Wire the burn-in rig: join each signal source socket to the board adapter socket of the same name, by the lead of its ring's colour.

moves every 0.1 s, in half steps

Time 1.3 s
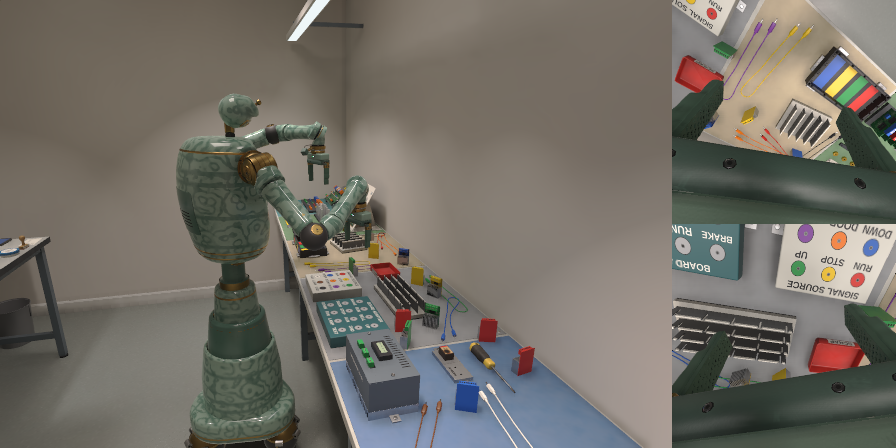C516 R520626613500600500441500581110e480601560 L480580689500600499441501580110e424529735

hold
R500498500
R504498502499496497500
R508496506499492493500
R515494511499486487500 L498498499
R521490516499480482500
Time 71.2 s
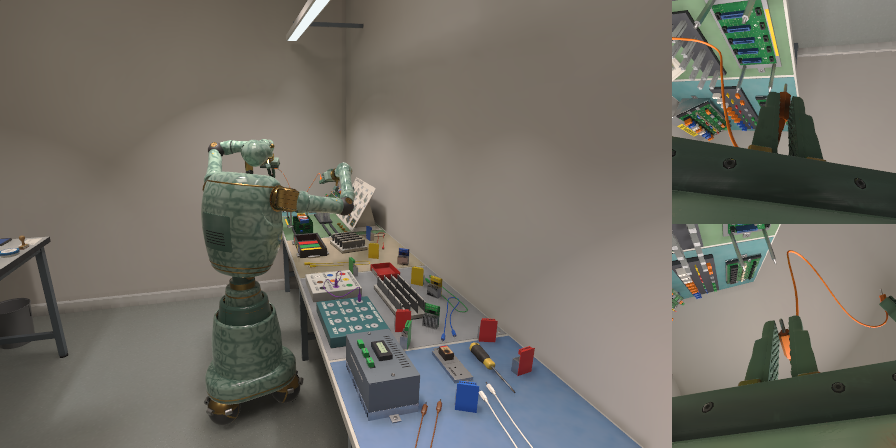C516 R478605830439542567423487438011e510618730 L404600841506589546401499514010e329556820

hold
B500500498
B499499494
B498497487
B497496480
B496495474
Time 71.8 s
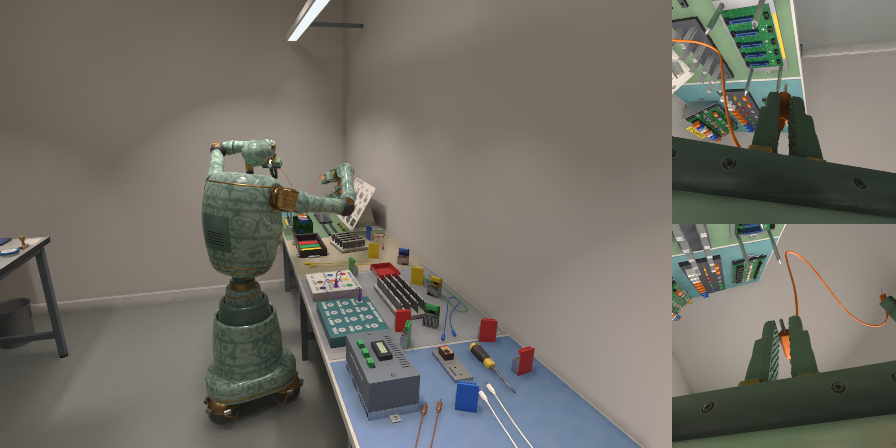C516 R483605825441542569421487441011e511618724 L410600839508589546401500517010e334556821

B495493467
B494492461
B493491455
B492490449
B491489443
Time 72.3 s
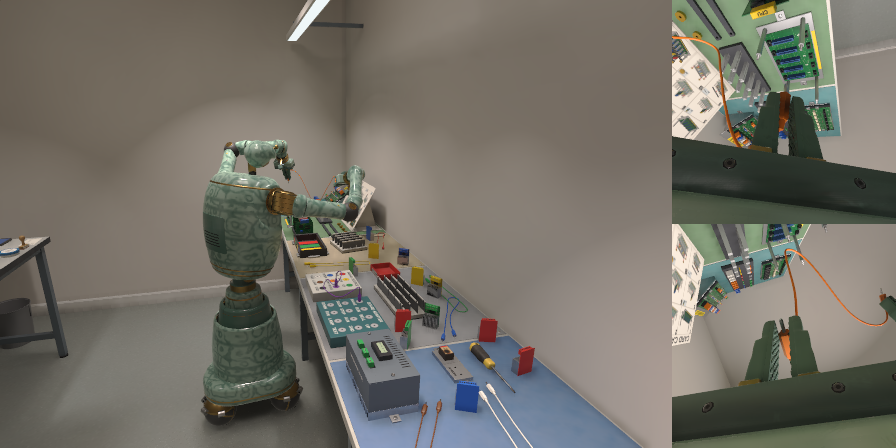C516 R502605803453542578412487454011e514618698 L432600828514589544405500532010e354556821

B490488438
B489486434
B488486430
B488486426
B488485423
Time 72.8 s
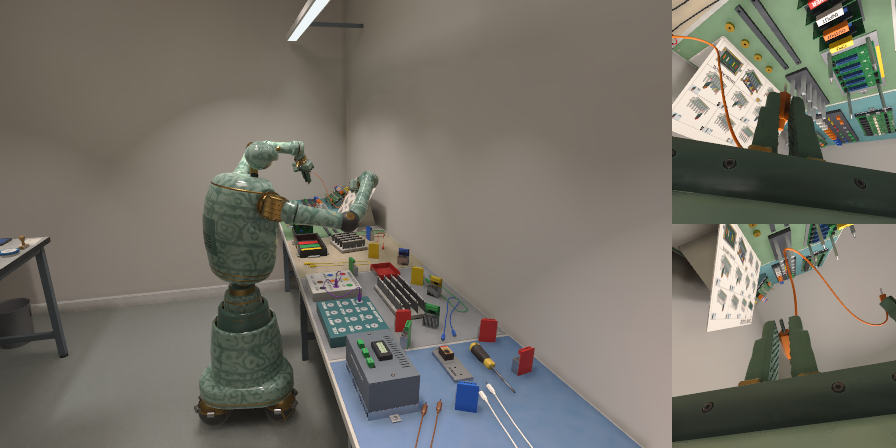C516 R526605759474542587403487477011e510618656 L464600802525589539417499555010e386556815

B487484421
B486484419
B486484416
B486484415
B486484416
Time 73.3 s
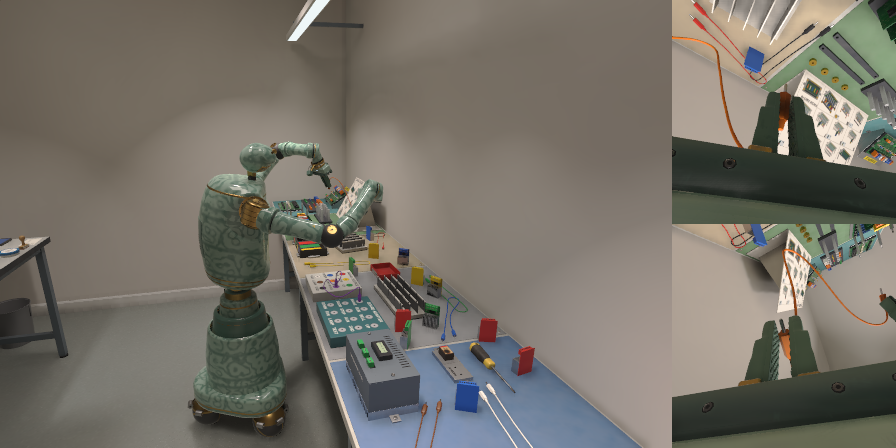C516 R538605701502542591401487508011e492618607 L492600760536589529438499578010e423556797

B487483417
B487483416
B486484417
B486485420
B487485422
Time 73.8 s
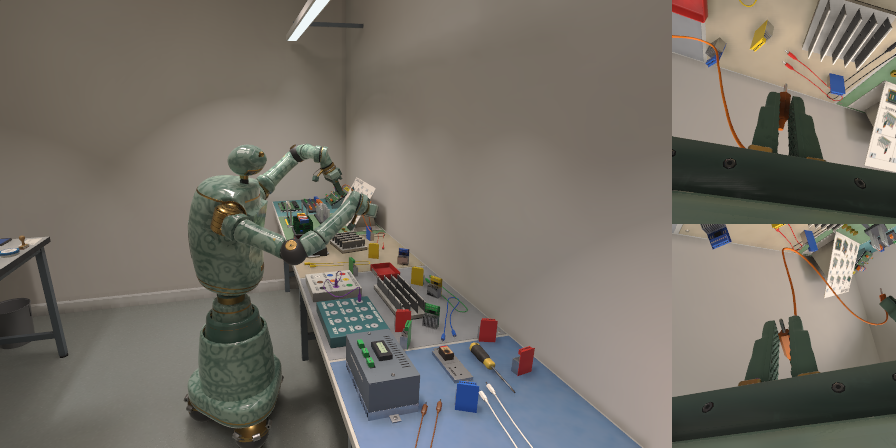C516 R531605641530541586409487538011e458618566 L506600712543589517465499594010e452556768

B488485426
L500500500498500499500 B489486429
B489487432
B490488436
B491488441
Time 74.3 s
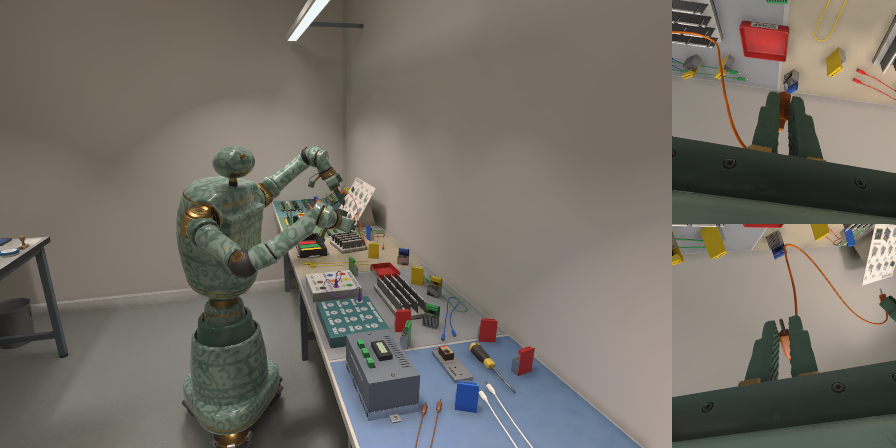C516 R512605595552541575422487561011e421618542 L506600669546589504491500600010e468556738

B492489447
B492490453
B493492458
B494493465
B496494471
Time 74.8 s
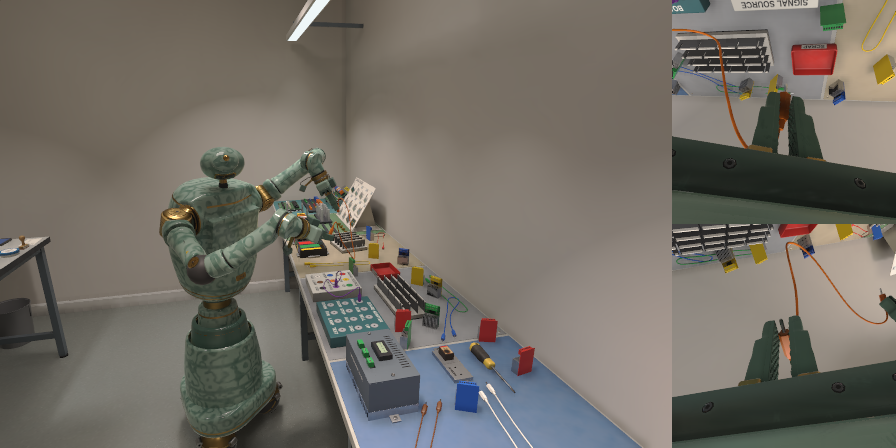C516 R492605567564541565434487574011e394618531 L500600642546589496508500600010e474556717

B497495478
B498497484
B498498490
hold
L499498502
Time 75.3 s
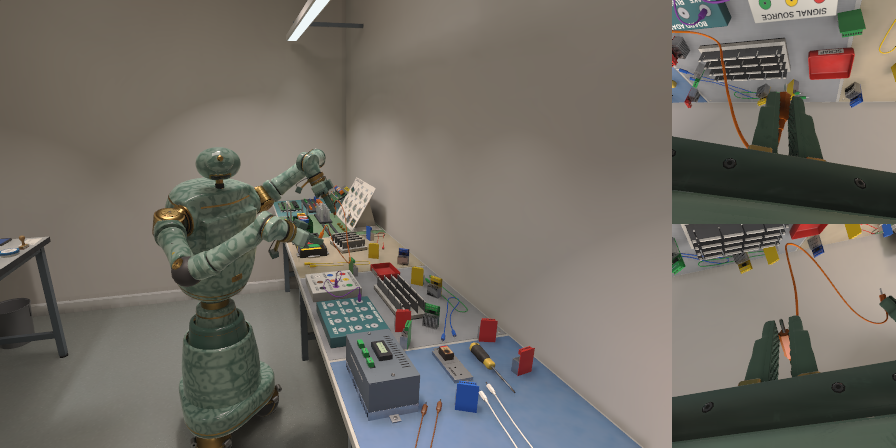C516 R485605560567541561438487577011e386618529 L497600634546589494514500599010e476556710

hold
hold
hold
hold
hold
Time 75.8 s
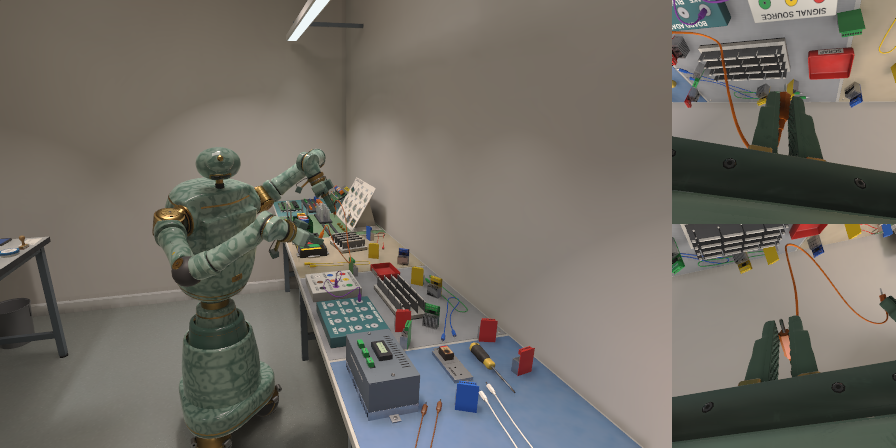C516 R486605560567542561438487577011e386618529 L497600634546589494513500599010e476556710

R502514505 L498544499502526505500
R504528511 L496588498507556510500
R509542515 L499610497506578511500
R509548515502500501500 L497612497502590510500
R505544513 L493610497498596505500
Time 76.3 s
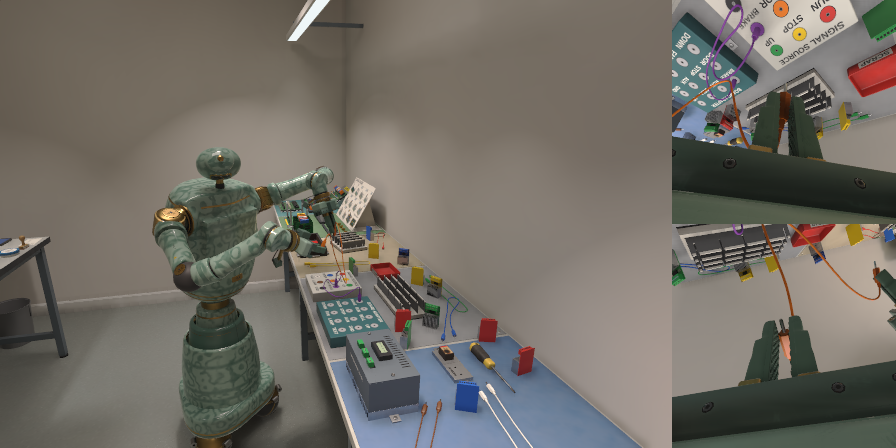C516 R487614563567541561438486577011e386623530 L496624633528592473569500572010e484577718

R505538513 L491610496494598499500
R504530511 L494614495489592495500
R503524508499500502500 L493618497487582494500
L494606499491552496500
L497590501495520496500
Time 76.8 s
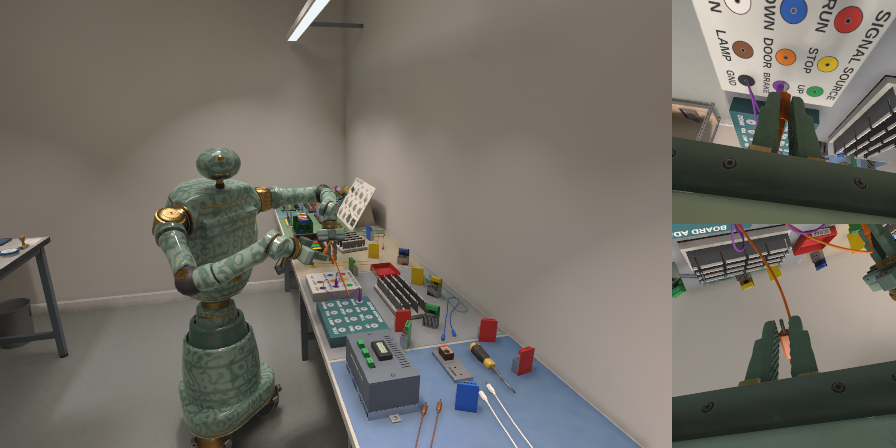C516 R489621565567542561438486577011e385627532 L495654632506588454599500513010e483602729

R498498499 L498564499
L498540499500500500500
L498518499
hold
hold
L499498502
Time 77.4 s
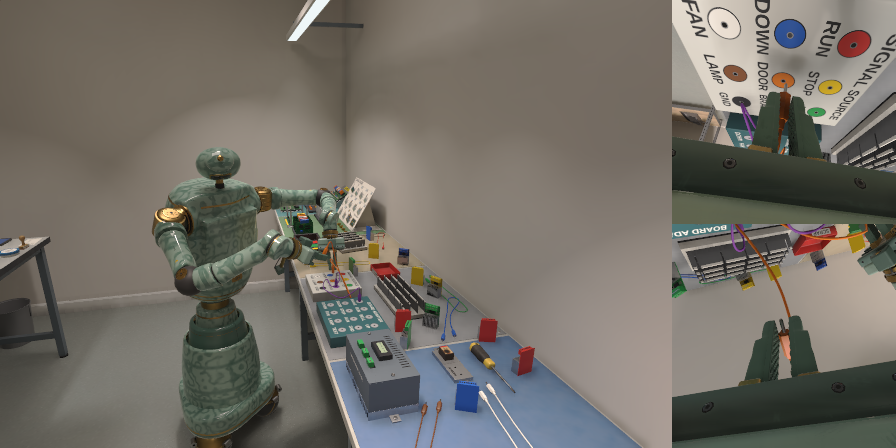C516 R488621565567542561438486577011e385627532 L495662632506588454599500513010e483606729

L500500500
L499506487e507496485
L498512475
L497512481
L498512495
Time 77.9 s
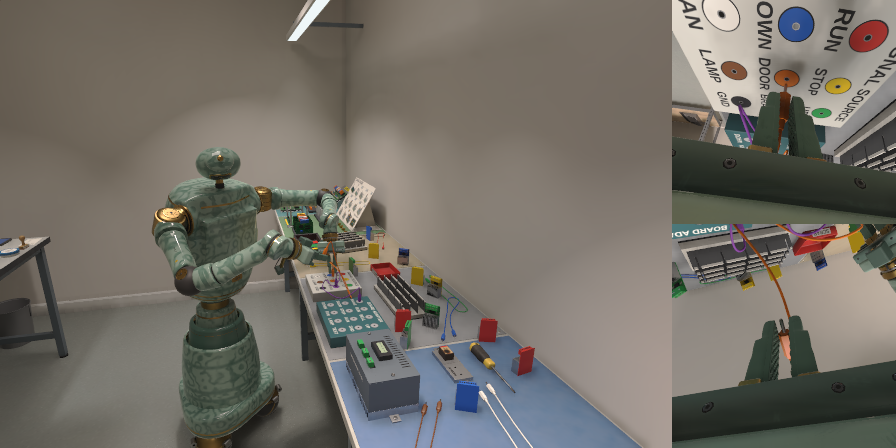C516 R489621564567542561438486577011e385627532 L495665628506588454599500513010e484606726

L500512500
L500514500
L500510500
hold
hold
L499506502
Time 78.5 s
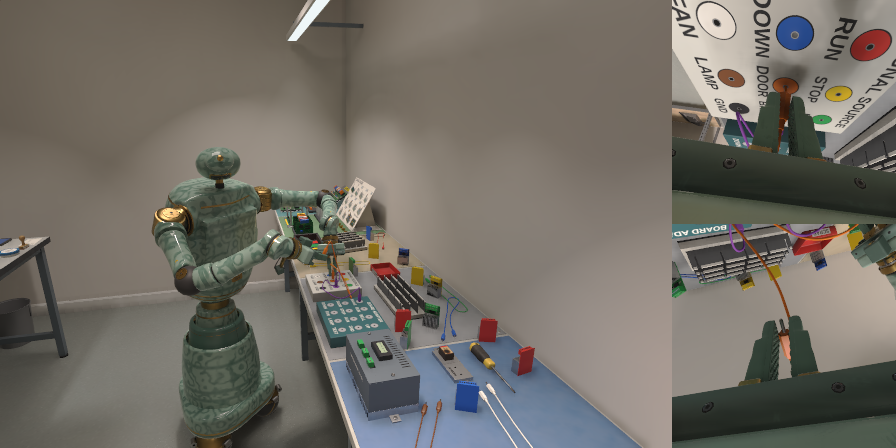C516 R488621565567542561438486577011e385627532 L495667628506588453599500513010e484608725

L500512500
L501524498503500499500
L499532497504500500500
L499528497
L501524498504500502500
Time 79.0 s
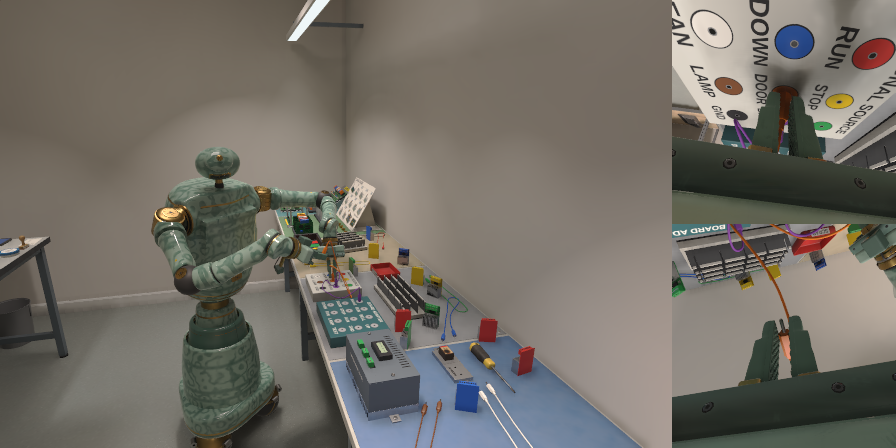C516 R488620565567542561438486577011e386627532 L495669628507588454599499513010e484609725

hold
hold
L500510500502500501500
L499500502500500500517
L500498500
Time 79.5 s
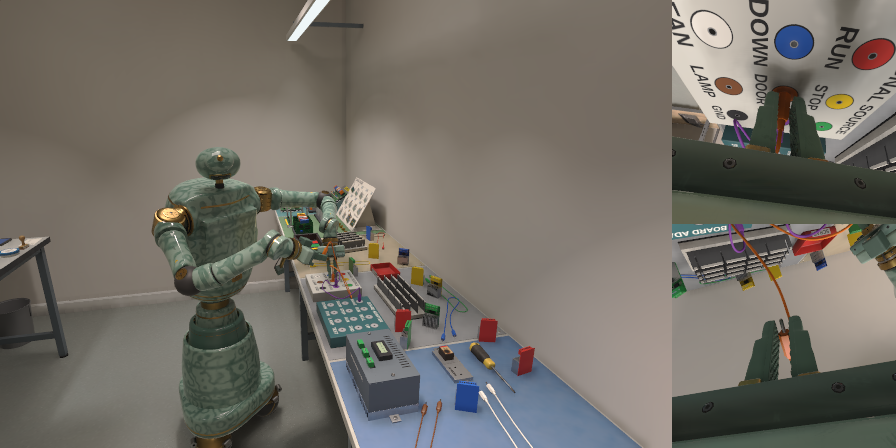C516 R488621564567542561438486577011e385627532 L495670628507588454599499513027e484609725

hold
L497494501
L499490502500500500513
L500458500
L500422500499498502500
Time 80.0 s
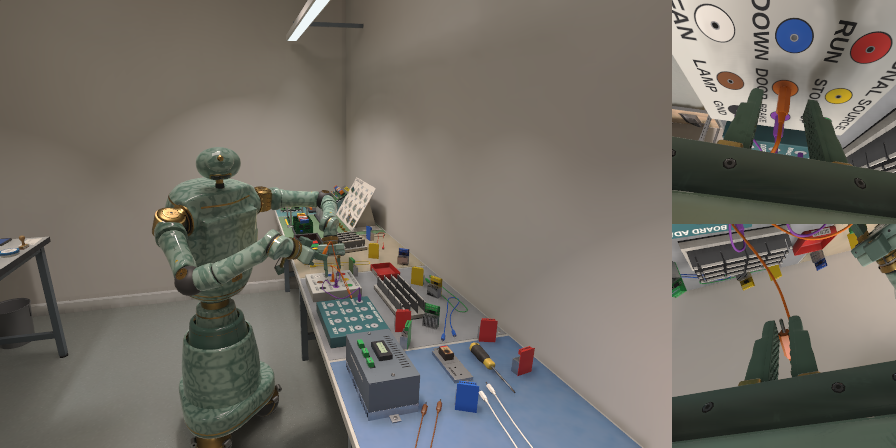C516 R489621565567542561438486577011e385627532 L495665628507588454599499513040e484607725

L497396501499494506500
L496386498501490512500
L497384483504480521500
R503502503 L497390463503470532500e514438449
R519512517 L498404437503466537500
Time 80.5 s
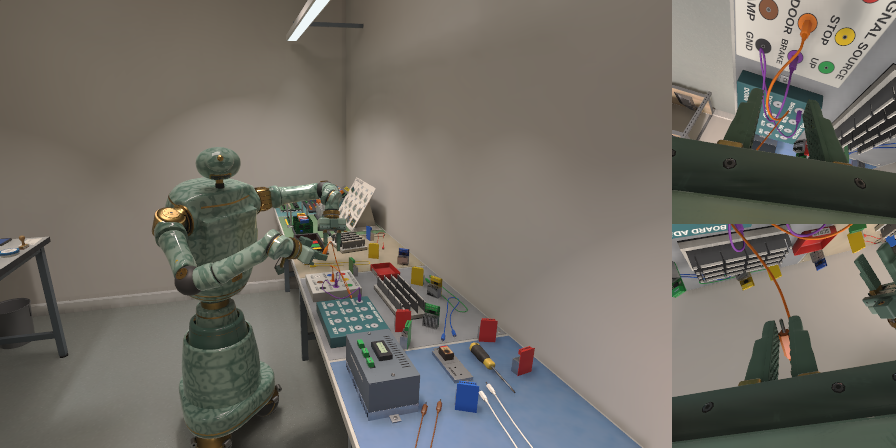C516 R489621565567542561438486577011e386627532 L494636625499589455595515528040e486594721

R537524534 L498422416505464537500
R553532548 L501442400508464536500
R556534551 L503458392509466535500
R546528545 L510474390507470527500
R532518532 L518490396506478520500
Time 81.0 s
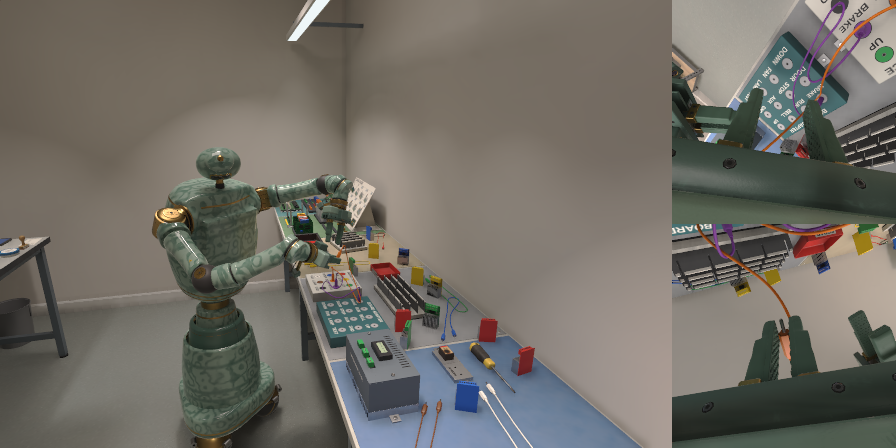C516 R501629576567542562438486577011e396630541 L496621598483590459572540557040e488583690

R517510516 L524504419504488511500
L525516445
L516512474
L505506494
R498498504 L502502501
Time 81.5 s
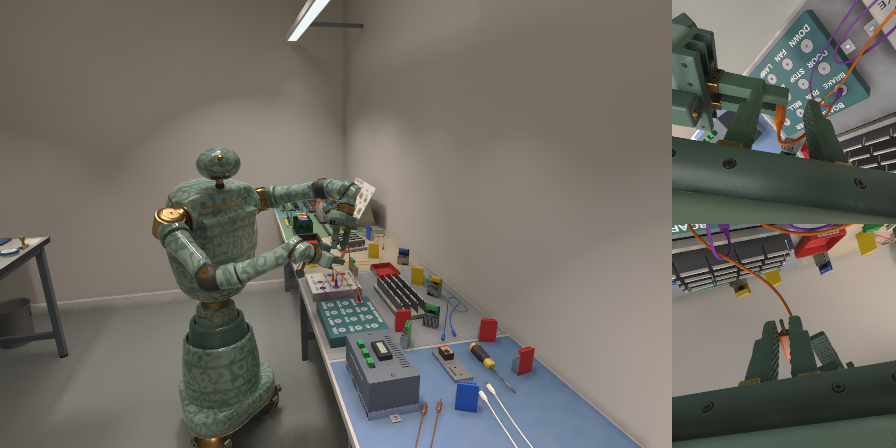C516 R504630578567542561438486577011e398630543 L500623585481589460567542561040e485584674

hold
L503502499498500499487
L508512488
L513522475
L514520469
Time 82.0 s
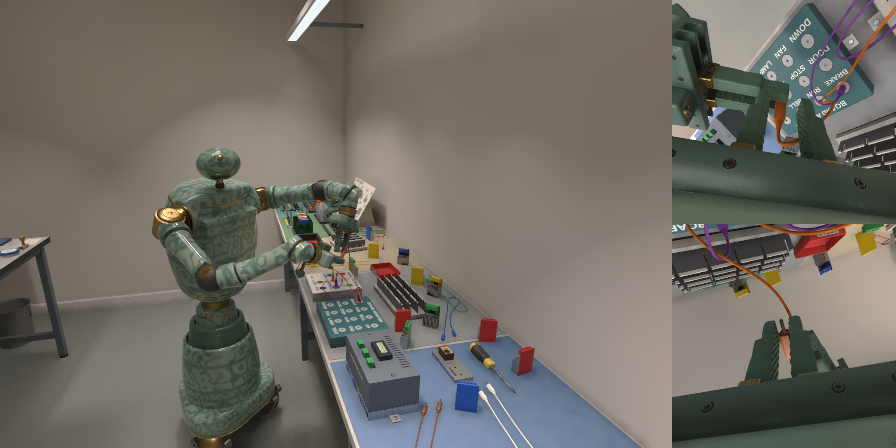C516 R504630579567542561438486577011e398630543 L502626582481589459567542561027e485586671

L513512475
L508504488
L501500498498498499473
L500498500
L500498500500500500500
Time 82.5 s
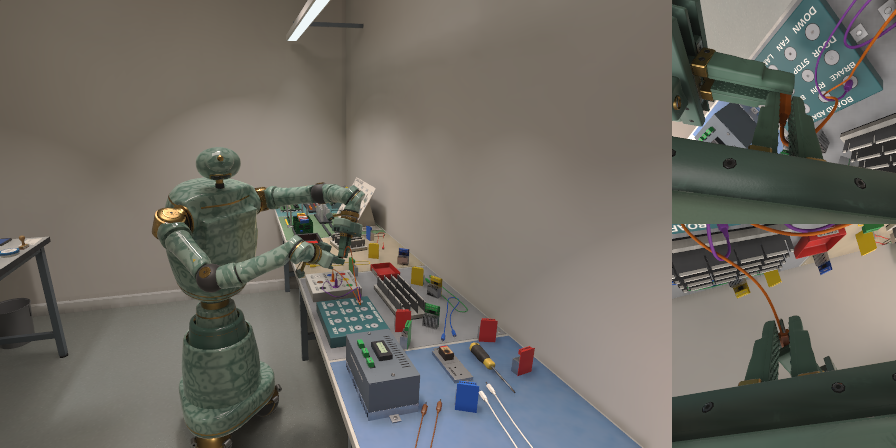C516 R504630579567542561438486577011e398630543 L504627579481589458567543561010e483588666

R498498499
R497498501500500500515
R497498501
hold
hold
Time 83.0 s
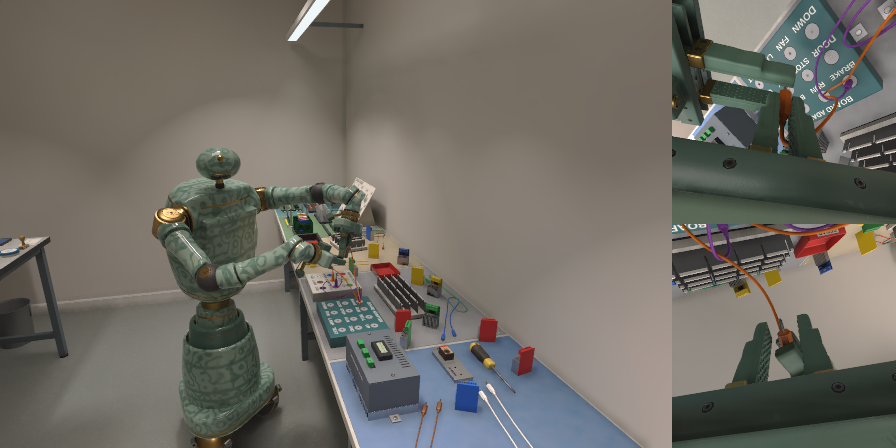C516 R504630578567542561438486577026e398630543 L504627578481589459567543561010e483588666

R495498498
R478486481
R456472462 L497504501501498498500
R434468457498502504500 L501538498510490487500
R418474463497508512500 L504576495519480471500e496498489
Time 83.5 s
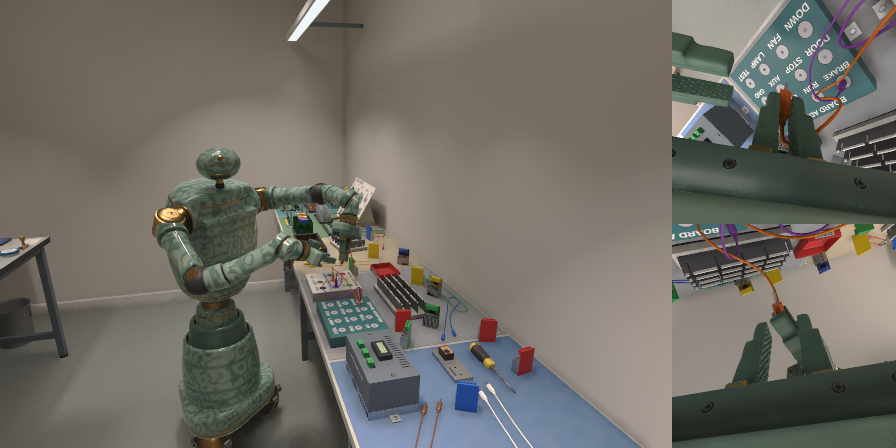C516 R493625571567544560440485579026e391629536 L505633578489592463566535567010e483588666

R398484478496520529500 L510602498526468457500e490492478
R381496492492532547500 L512610503529464450500
R371504503487542558500 L508598506523474460500
R371508508484550561500 L506578505511486476500
R370508507480558559500 L505558504505492489500
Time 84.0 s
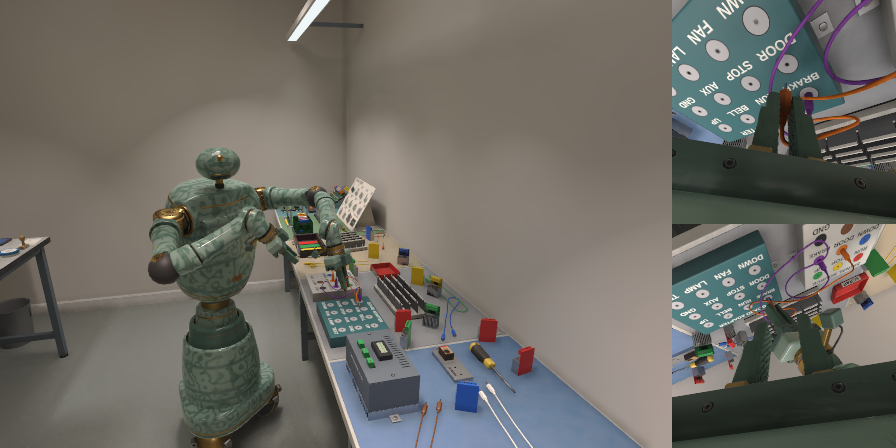C516 R460625570556577529483476596026e372612521 L507659579526595483554501584010e480590658

R368508506477562556500 L501534503
R369504504477562547500 L497516501
R376502503476556538500
R395500503481542529500
R424500503487528518500
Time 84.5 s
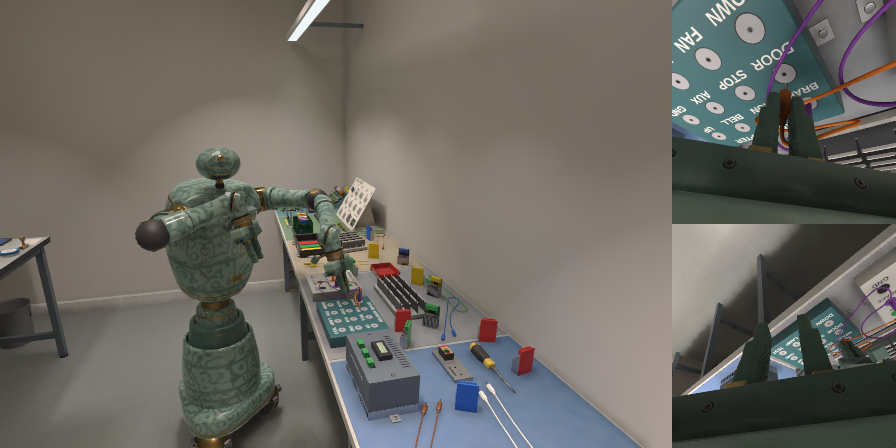C516 R429626571532594491535497594026e368586520 L507662579527595483554500584010e479592657

R460500502493514510500
hold
hold
R499498502
hold
hold
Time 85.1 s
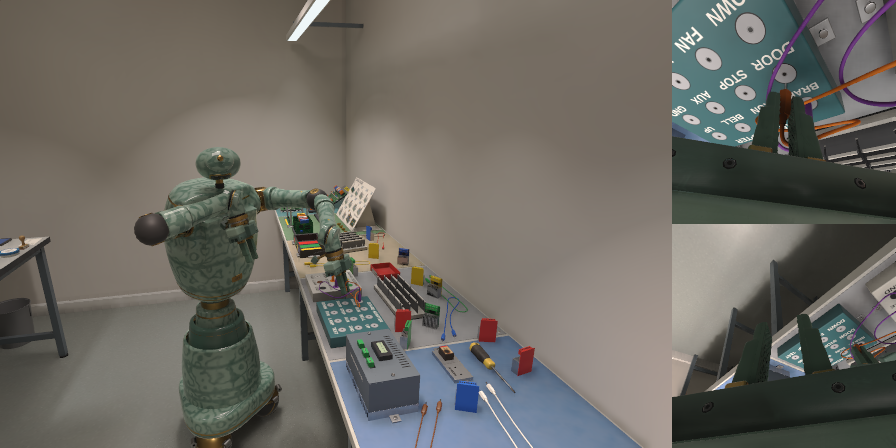C516 R426626571529595488538500592026e367582521 L507662579527595483554500584010e479592657

hold
R499498502
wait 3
L496508498
L495518496
L497522497
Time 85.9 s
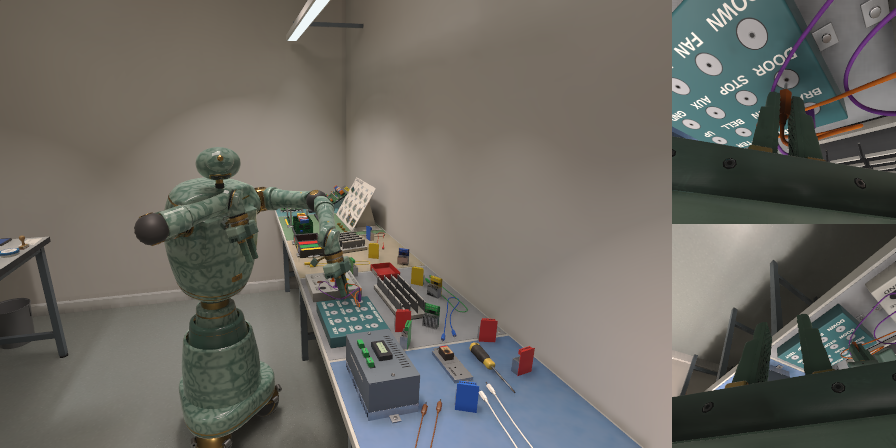C516 R426626571529595488538500592026e367582521 L506665578526595483554500584010e479594656

L500518500
L499510502
hold
hold
L499506502
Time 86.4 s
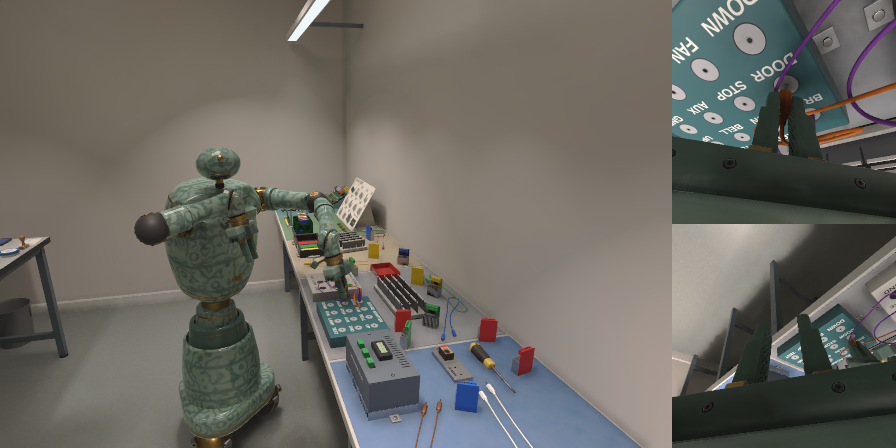C516 R426626571529595488538500592026e367582521 L507667578527595483554500584010e479595656

L500512500
L500526500
L501538498501500503500
R500500500 L501532498
hold
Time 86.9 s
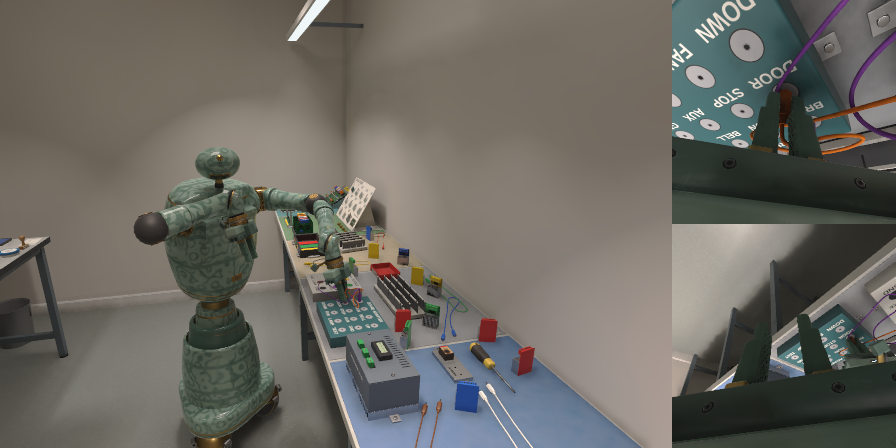C516 R426626572529595488538500592026e367582521 L507670578527595483553500585010e479598655

hold
L500510500
L497500501500502500517
L497498501
L497496501500500500500
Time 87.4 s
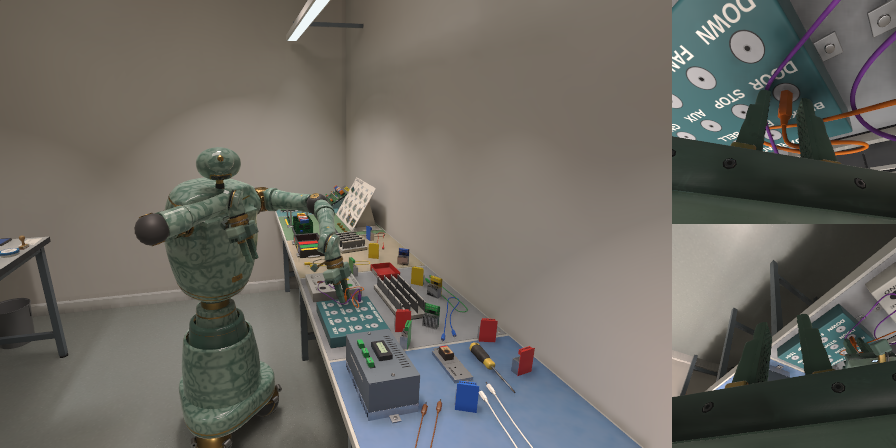C516 R426626571529595488538500592026e367582521 L506670578526595483554500584027e479597656

hold
R501500503 L500490500
R510502516 L499460502e500470504
R518500528 L497420503e500448509
R513498524 L496394505e499440513
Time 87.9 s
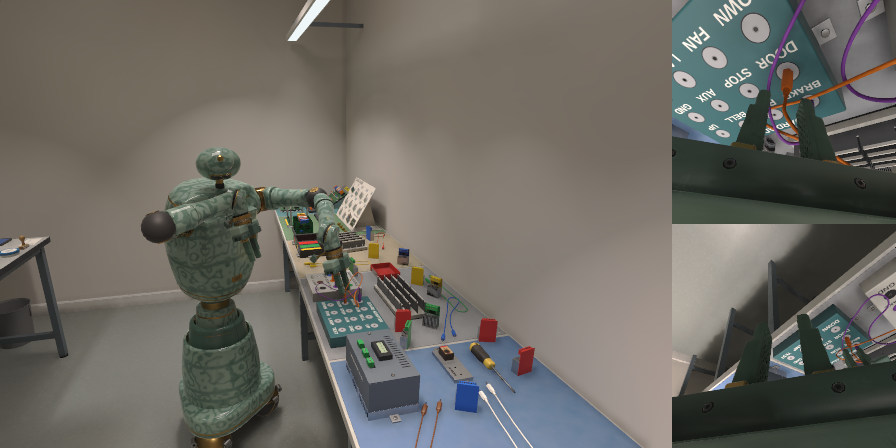C516 R429626575529595488538500592026e371581522 L506658578527595483554500584027e479591657

L496386509503500503500e495440515
L492400536507502510500e503440532
R498500499502500501500 L490422570509502513500e516448558
L490448601512502517500e523460581
L489470618513502519500
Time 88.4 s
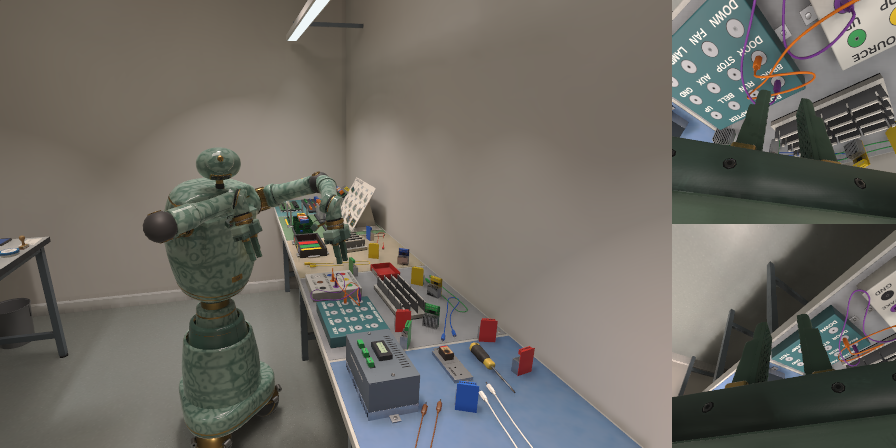C516 R429626575528595489538500592026e372581523 L504637595517598489555500583027e482576669

L486482623512502521500
L485490625513504519500
L488498624514504517500
L488508615512502517500
L488520589508500512500
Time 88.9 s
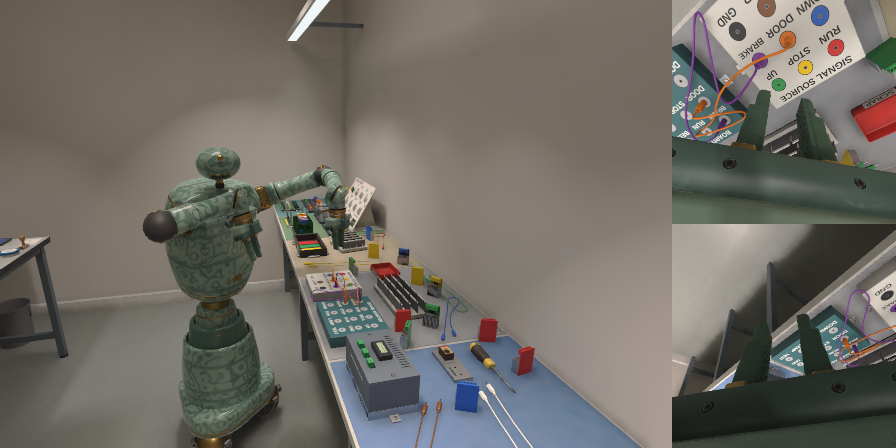C516 R429626575528595489538500592026e372581523 L501636626502600498557501582027e486574696

L493526560
L497520531
hold
hold
L497500501502502501500
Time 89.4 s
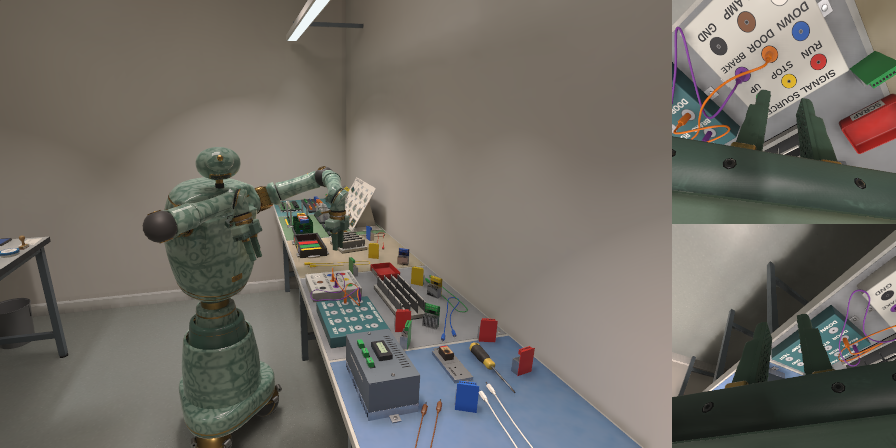C516 R429626575528595489538500592026e372581523 L500639632500600499557500582027e486576703

hold
L499500502500500500500
hold
B500503506
B500509516
B501516528
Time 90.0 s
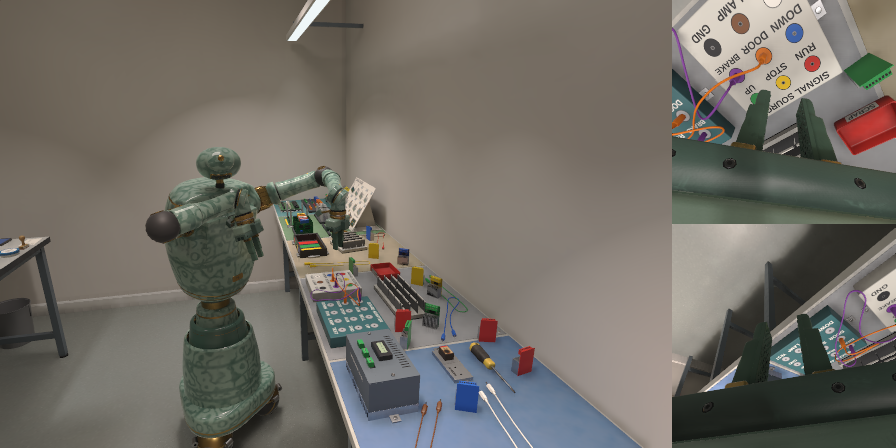C516 R431626578529595490536499593026e376581524 L501639636500600500556500583027e486576707

B501522538
B500528548
L499498502 B500533557
B500537565
B500540570
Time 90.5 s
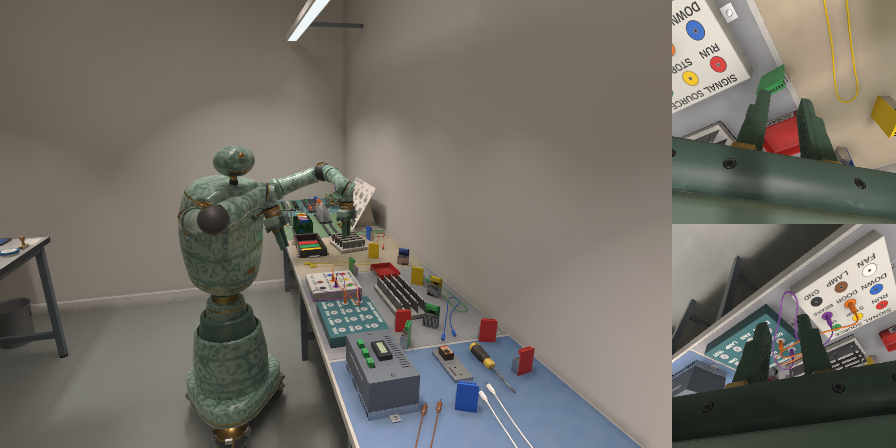C516 R454626607530595495518499598026e409581544 L511639677500600500539500592027e482576744

B499542574
B499544578
B499545579
B500544577
B500543575
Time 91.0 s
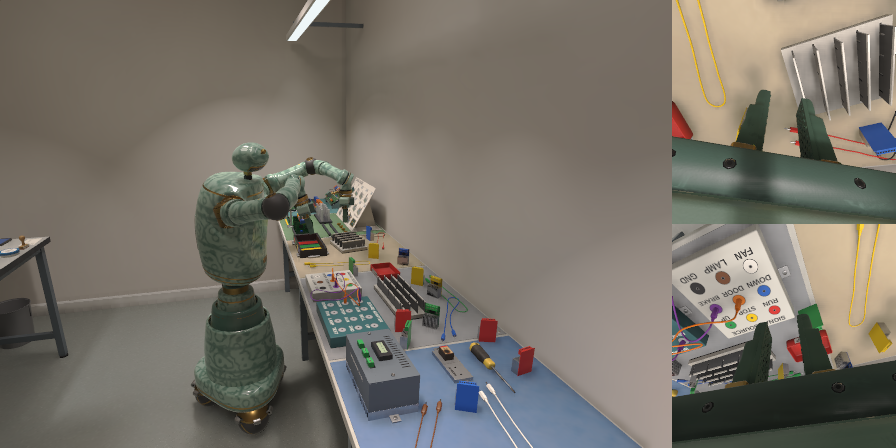C516 R475626657530595504489500599026e451581583 L510639741500600500511500599027e463576796

B500540570
B500537564
B500532556
B500527547
B500521537
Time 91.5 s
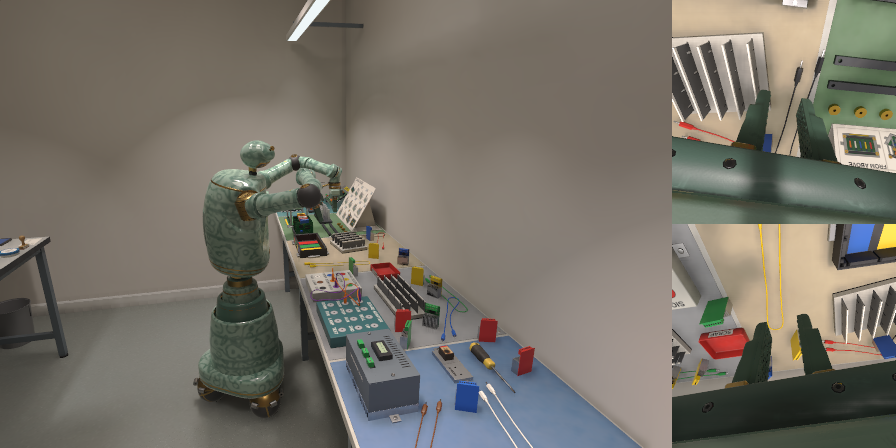C516 R481626700529595510467500594026e475581623 L496639790500600499488501599027e438576833

B500515527
B500509515
hold
hold
hold
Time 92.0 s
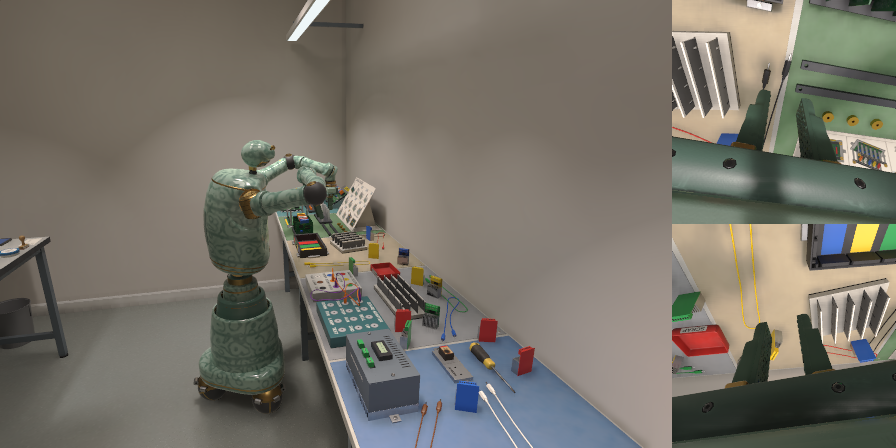C516 R481626710528595512462500592026e478581632 L491639800500600500483500598027e431576840

hold
hold
R502498501 L496538498
R504498502 L495580498
R503500503 L496604500500498500500
